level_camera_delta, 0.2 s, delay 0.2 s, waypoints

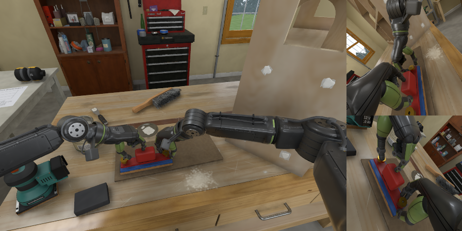R -26 491 431, 0 100 0, -73 0 68, 32, tips 15 23 124, 24 71 125, 6 71 125, -10 40 65, -22 39 59. L -132 451 399, 20 97 12, -83 24 -51, 25, tips 15 -19 124, 14 -74 125, 6 -43 74, -10 -40 66, -22 -39 59. Base. Head -12 36. Camera 553, 0 59 81, 100 0 0

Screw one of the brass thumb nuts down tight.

R500500502500481501489t500504500i500492500m500493500r500500501l500500500 L497513498498499503498t500501500i501504499m500500500r500500500l501500500 B500500500
